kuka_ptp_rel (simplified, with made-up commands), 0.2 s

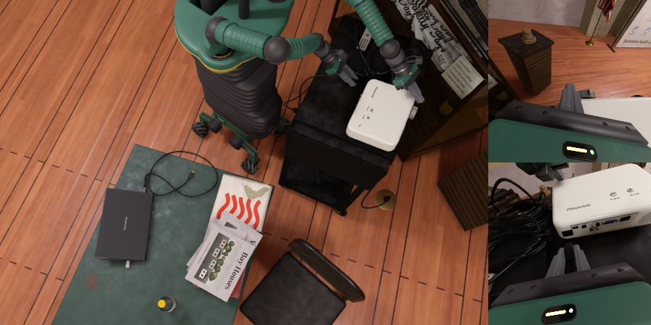R joints 8 64 58 114 41 -61 117, 577 96 367, 77 19 -60, 25 -97 1, 22. L joints 2 62 12 58 128 -8 44, 852 150 425, 81 -4 -58, -5 -100 0, 0. Torso joints 828. Base. Camera 807 -933 1819, -23 27 -93, 78 63 -1

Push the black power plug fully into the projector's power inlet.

R: PTP_REL {A1 -1.37, A2 0.79, A3 -0.13, A4 -1.60, A5 0.64, A6 -1.64, A7 0.62}
R: GRIP(0.0)
L: GRIP(0.1)
